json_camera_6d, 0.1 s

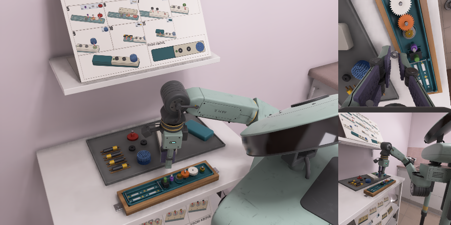R -3 151 981, -7 78 63, 11 63 -77, 13. Base. Camera 1611, 1 -83 -55
{"arm": {"position": [-0.003, 0.151, 0.981], "rotation": [0.992, -0.011, 0.129, 0.107, 0.630, -0.770], "gripper": 0.013}, "base": [0.000, 0.000, 0.000]}

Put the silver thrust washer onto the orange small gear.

{"arm": {"position": [0.041, 0.150, 0.966], "rotation": [0.903, -0.230, 0.363, 0.429, 0.510, -0.745], "gripper": 0.008}, "base": [0.000, 0.000, 0.000]}
